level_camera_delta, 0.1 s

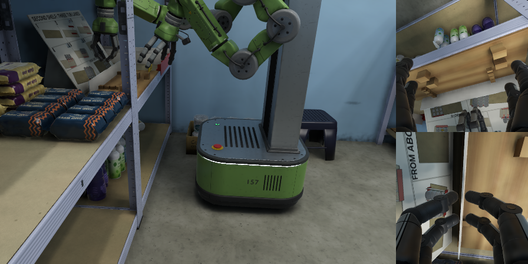R -352 230 1266, -9 100 2, 100 9 2, 8, tips 19 -12 146, 18 12 146, -18 12 147, -18 -12 146. L -148 226 1203, -40 91 12, -45 -9 -89, 126, tips 18 74 147, 18 -74 147, -18 -74 147, -18 74 147. Base. Camera 817, 1 39 92, 100 -3 0

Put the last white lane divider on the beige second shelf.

R494501481498508502499t500500500i500500500m500499500r500500500 L500500500500500500500i500500500m500501500r500501500 B500500500
